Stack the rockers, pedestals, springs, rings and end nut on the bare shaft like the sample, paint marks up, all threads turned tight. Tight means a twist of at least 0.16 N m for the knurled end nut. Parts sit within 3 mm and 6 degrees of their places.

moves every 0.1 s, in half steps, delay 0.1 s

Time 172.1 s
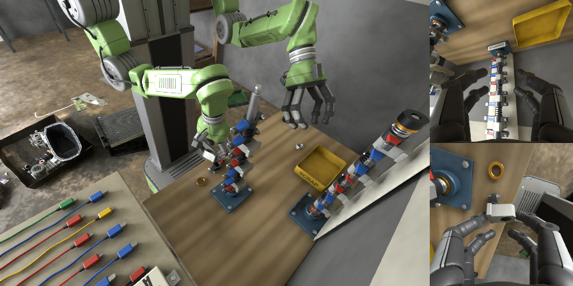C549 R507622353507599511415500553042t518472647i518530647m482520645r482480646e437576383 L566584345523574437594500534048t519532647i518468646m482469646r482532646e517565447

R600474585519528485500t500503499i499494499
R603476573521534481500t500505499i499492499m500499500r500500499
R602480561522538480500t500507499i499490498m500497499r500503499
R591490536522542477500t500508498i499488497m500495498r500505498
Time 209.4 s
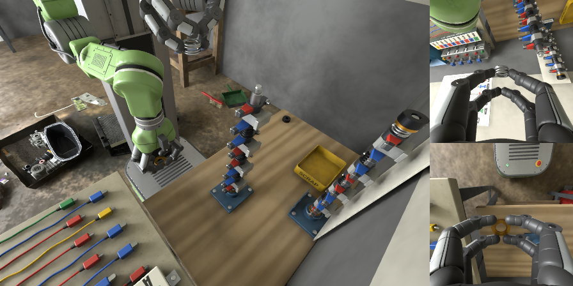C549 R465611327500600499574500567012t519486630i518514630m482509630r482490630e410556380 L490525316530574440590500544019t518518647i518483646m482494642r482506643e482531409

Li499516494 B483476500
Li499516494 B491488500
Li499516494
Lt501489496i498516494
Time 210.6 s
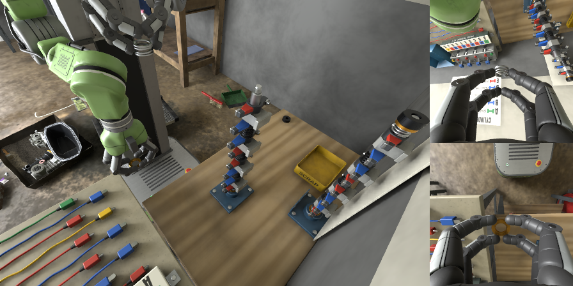C549 R452611325500600499574500567012t519486630i518514630m482509630r482490630e397556378 L478525314530574440590500545019t519518647i518483646m482494642r482506643e469531407

R494506462 L500496503t500499500i500502500m500501500r500499500
R497506432500504500500 Lt500501500i500499500m500499500r500501500
R504500410500506500500 L499494501t500501500i500499500m500498500r500502500
R521478399500508500500 L499482501t500502500i500498500m500498500r500502500
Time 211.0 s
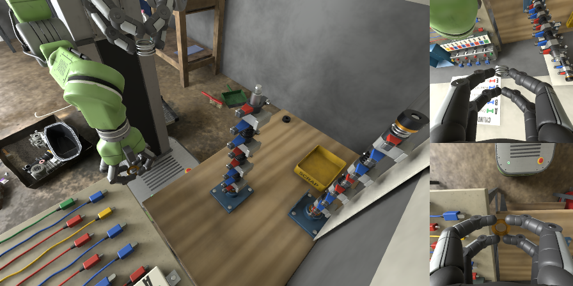C549 R452613317500600500575500566012t519486630i518514630m482509630r482490630e401556374 L478525314530574440590500544022t519520647i518482647m482493643r482507643e469531407

R539454401497508500500 L503466503501498501500t500502500i500498500m500497500r500503500
R560424417497506500500 L518460516504490504500t500507500i500493500m500488502r500512502
R574404442 L537464531508482506500t500509500i500490500m500482503r500517503
R585390468 L559484549512472508500t500507500i500492500m500483503r500516503
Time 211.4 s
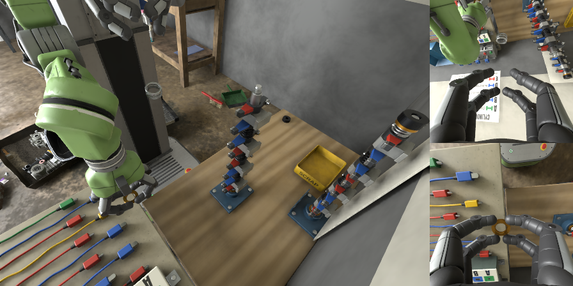C549 R462602295500600500579500562012t519486630i518514630m482509630r482490630e417550354 L480519316531576443587501549032t519525647i518477647m482486644r482514644e469525405

R587386491e538464468 L575510561515462510500r500511502e521484511
R586384510e533478477 L581538567515456510500m500494501e523502519
R585386522e538482479 L582558565512454510500r500503500e525518524
R587388532 L581572564511452509500r500502500
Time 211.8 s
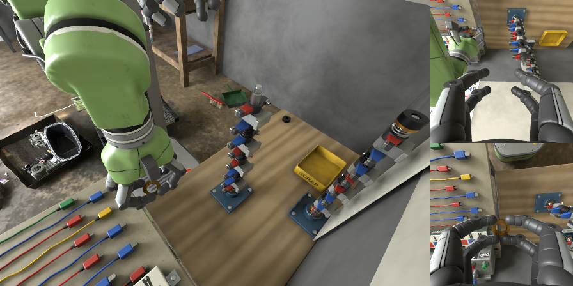C549 R479579294501600498579500562012t519486630i518514630m482509630r482490630e430542346 L496523328538583460571501570043t519530647i518471647m482472646r482528647e474524409

R586390543 L578578564510452510500
R584396553501498501500 L575580564508454512500
R585404560500496500500 L574580565507454510500e519528532
R592412562501496499500 L573582564507454510500
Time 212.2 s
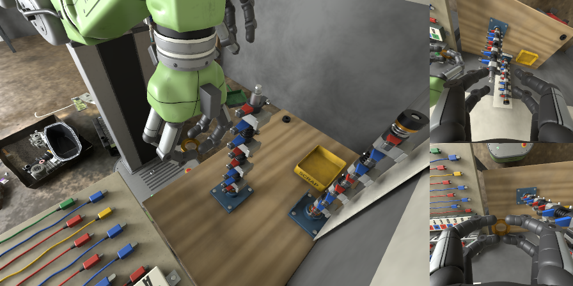C549 R497557303500600499578501563012t519486630i518514630m482509630r482490630e441520346 L512539341541589479544501590043t519530647i518471647m482471647r482529647e478530417

R597422560501494499500 L573582561504454510500
R593444553501494499500 L573584561504454510500
R583462543501494499500 L573582561502454511500
R561478531 L571582562501456513500
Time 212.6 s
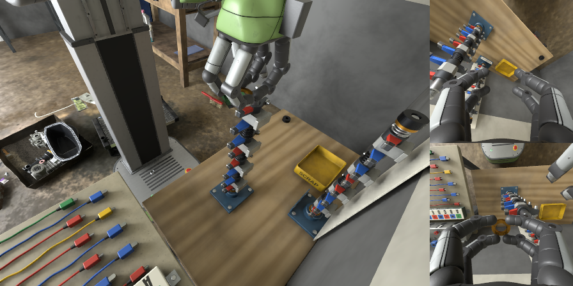C549 R517543315499600500576501565012t519486630i518514630m482509630r482490630e454507347 L528556355538592495512500599043t519530647i518471647m482471647r482529647e481534423

R539488519499496499500 L571580562500456511500
R517496509 L570578564500454511500
R503498503e497466500 L571578565500454511500
R497500500501500499500 L570576566497454511500
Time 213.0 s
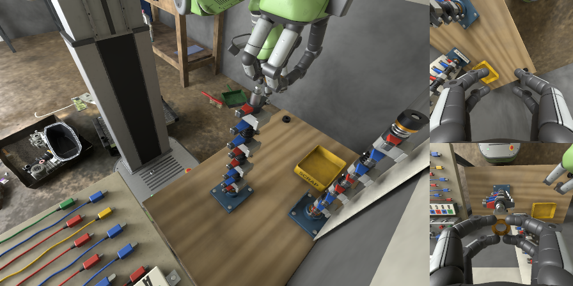C549 R525541318499600499574501567012t519486630i518514630m482509630r482490630e458505348 L541572366530595505484500599043t519530647i518471647m482471647r482529647e483537425

L571576565494454511500
L571576565494454511500
L571576565493454510500
L570576566491452508500
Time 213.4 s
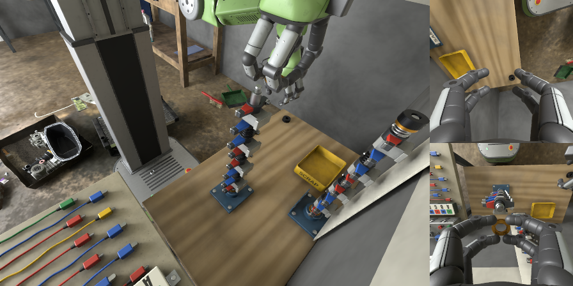C549 R525541318500600500574500567012t519486630i518514630m482509630r482490630e458505348 L558591382516598511448499585043t519530647i518471647m482471647r482529647e491541426

L565578568490452510500
L565578568490450510500
Rt499503498i501493495m501499500r501503498 L564578566490450507500
L563580565490452504500
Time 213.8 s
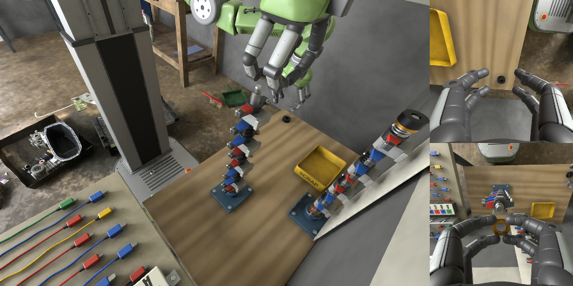C549 R525541318500600500574500567012t519486630i518514630m482509630r482490630e458505348 L570606394506599508424499565043t519530647i518471647m482471647r482529647e498543427

Re491466502 L557582562489456502500e530508505
Rm501499500r501502499 L547578554490464501500e548510510
L537568542493472501500
L520552528496482498500
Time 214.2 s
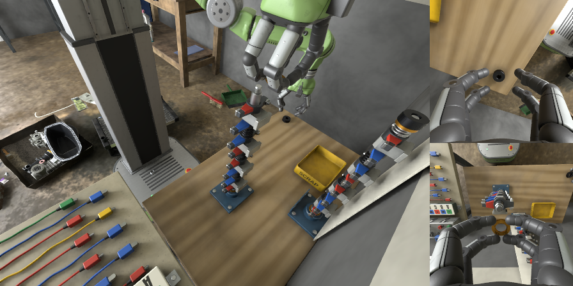C549 R525541318500600500574500567013t518485630i518514630m482509630r482490630e457501348 L582623407500600502408499538043t519530647i518471647m482471647r482529647e509544429

L511532515497492497500
L503516506
L500504500
hold
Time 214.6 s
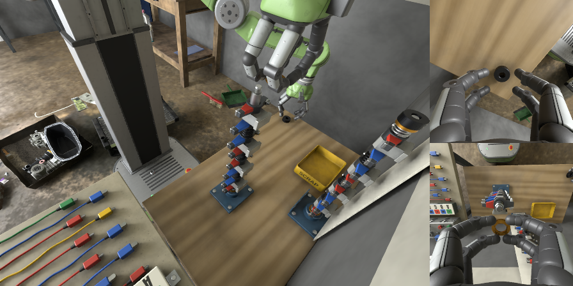C549 R525541318500600500574500567013t518485630i518514630m482509630r482490630e457501348 L585632411499600500405499530043t519530647i518471647m482471647r482529647e514545430

hold
hold
hold
R494498500 L496496498
R493500501 L494496497
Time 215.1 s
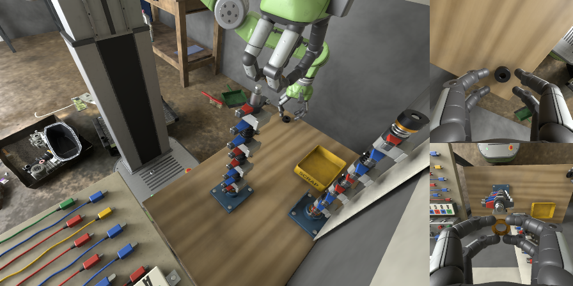C549 R525541318500600500574500567013t518485630i518514630m482509630r482490630e457501348 L585632411500600500405500530043t519530647i518471647m482471647r482529647e514545430

hold
hold
hold
hold
R488502508
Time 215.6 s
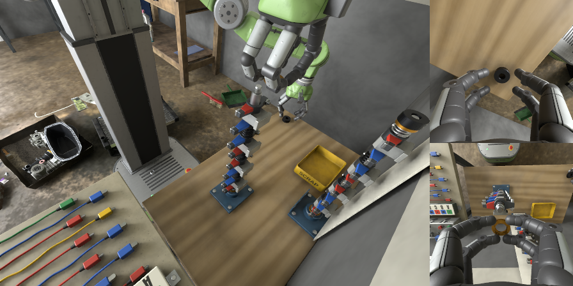C549 R524541318500600500574500567013t518485630i518514630m482509630r482490630e457501348 L585632411500600500405500531043t519530647i518471647m482471647r482529647e513545430

R481508515
R475512520 L497496500
R475514520
R482518513
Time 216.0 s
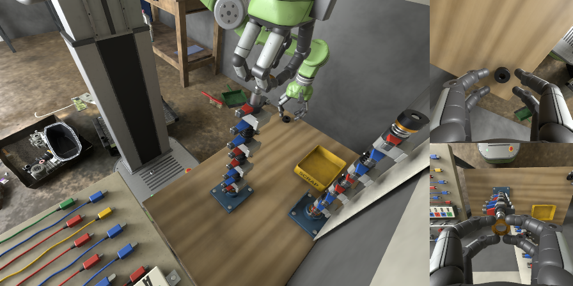C549 R521543321500600500574500567013t518485630i518514630m482509630r482490630e454503350 L585631411500600500405500531043t519530647i518471647m482471647r482529647e513545430

R493522504
R497524500
R499522499
R497518500
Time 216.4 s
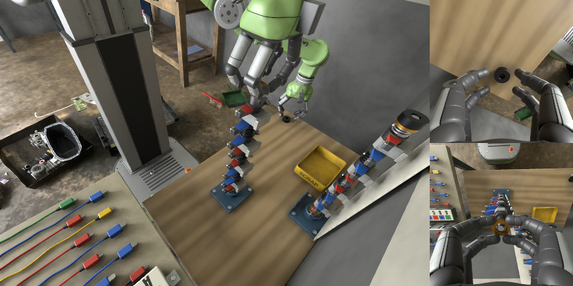C549 R520549322500600500574500567013t518485630i518514630m482509630r482490630e452507351 L585632411500600500405500531043t519530647i518471647m482471647r482529647e513545430

R496512501
R494506500
hold
hold
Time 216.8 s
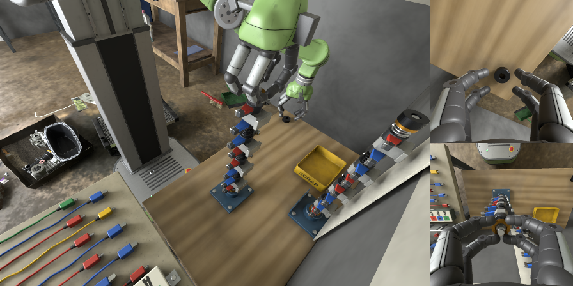C549 R520551322500600500574500567013t518485630i518514630m482509630r482490630e452509352 L585631411500600500405500531043t519530647i518471647m482471647r482529647e513545430

hold
L494506500t500493500i500506500m500506500r500494500
L494516500t500488500i500512500m500511500r500489500
R496498501 L494522500t500487500i500512500m500512500r500488500
L497520500t500493500i500512500m500511500r500488500
